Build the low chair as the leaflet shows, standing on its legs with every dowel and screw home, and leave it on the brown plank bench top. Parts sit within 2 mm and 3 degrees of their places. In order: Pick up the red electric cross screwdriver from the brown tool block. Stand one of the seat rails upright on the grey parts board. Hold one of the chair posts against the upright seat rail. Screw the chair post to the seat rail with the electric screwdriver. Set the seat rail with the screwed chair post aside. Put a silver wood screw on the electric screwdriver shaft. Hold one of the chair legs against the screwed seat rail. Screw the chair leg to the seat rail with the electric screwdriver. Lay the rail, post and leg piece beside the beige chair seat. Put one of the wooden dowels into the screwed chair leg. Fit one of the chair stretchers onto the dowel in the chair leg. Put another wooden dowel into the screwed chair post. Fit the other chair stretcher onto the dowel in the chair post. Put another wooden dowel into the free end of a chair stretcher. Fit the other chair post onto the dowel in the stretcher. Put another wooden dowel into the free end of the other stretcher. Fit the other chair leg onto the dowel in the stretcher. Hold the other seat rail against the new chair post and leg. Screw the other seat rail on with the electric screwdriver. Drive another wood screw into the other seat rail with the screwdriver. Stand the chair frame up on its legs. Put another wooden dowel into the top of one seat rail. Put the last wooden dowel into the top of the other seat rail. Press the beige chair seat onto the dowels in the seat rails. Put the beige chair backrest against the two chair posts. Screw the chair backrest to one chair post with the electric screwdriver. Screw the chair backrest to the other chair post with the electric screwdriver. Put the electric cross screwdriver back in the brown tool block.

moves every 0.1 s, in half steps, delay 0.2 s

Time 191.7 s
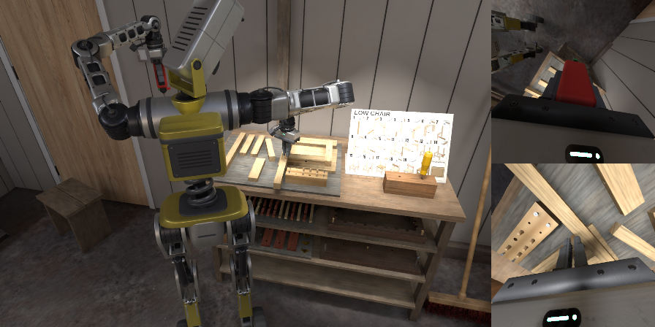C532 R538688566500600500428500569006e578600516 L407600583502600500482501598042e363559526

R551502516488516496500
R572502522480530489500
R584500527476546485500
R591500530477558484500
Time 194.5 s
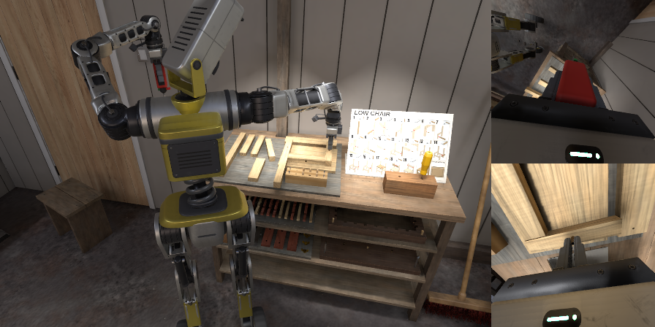C532 R594696589500600500525500597006e570606531 L407600582502600500483500598042e363559526

R500520497
hold
hold
R501510498
R500502500500500500514
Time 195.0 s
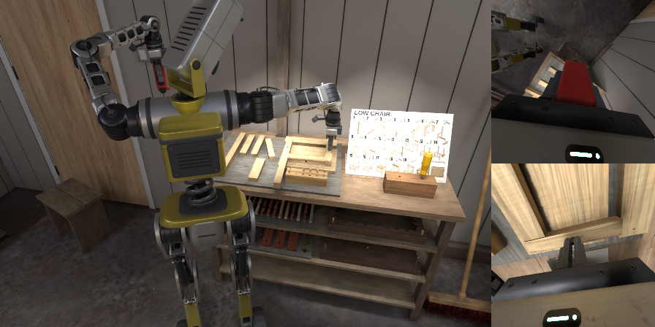C532 R593696589500600501526499597006e570607531 L406600582502600500482500598042e363559526

hold
hold
hold
hold
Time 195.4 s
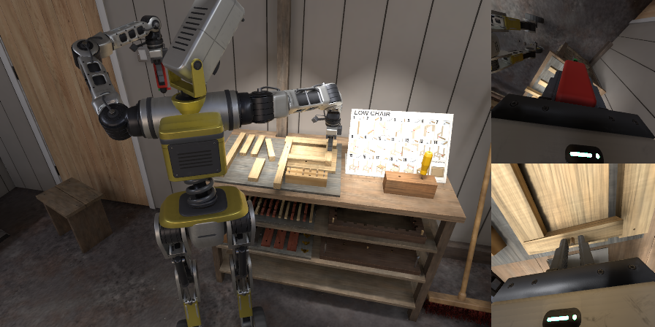C532 R593696590500600501526499597020e570606530 L407600583502600500482501598042e363559526

R501498498
R501496498
R500484500
R497468500
R496452499497506500500
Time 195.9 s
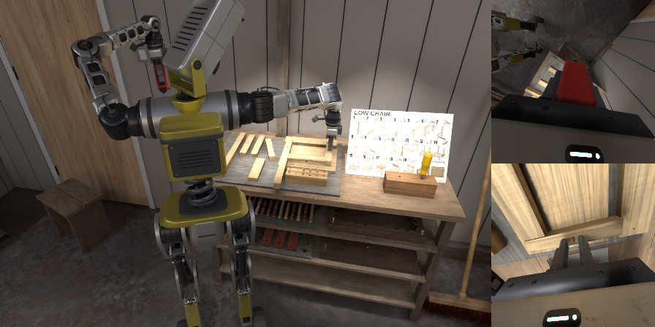C532 R594695589500600501526499597020e571605530 L407600583502600500482501598042e363559526

R490446500496514502500
R466456503493534502500
R441470506487556503500
R416486511489568504500
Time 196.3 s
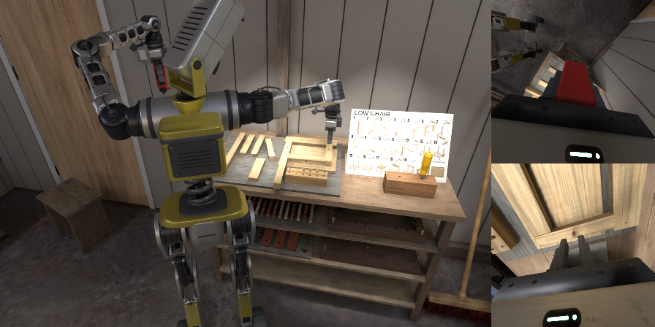C532 R590684590499600498539502592020e573601527 L407600582502600500482501598042e363559526

R401500514495570506500
R392508518502566507500
R390514521509560505500e498492506
R389516523513554503500
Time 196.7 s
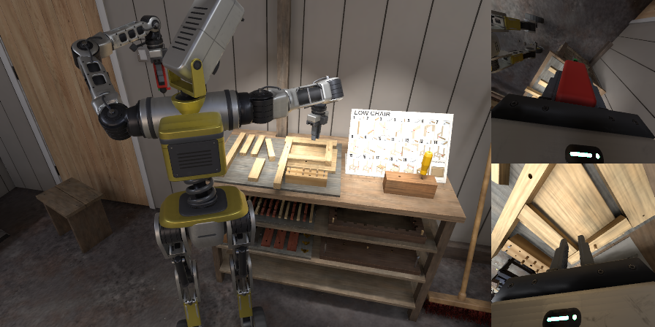C532 R569683593493600495578508562020e572600529 L407600583502600500482501598042e363559526

R391518523517548501523
R400518522520542501500
R405516521521536499500
R404518523524534499500
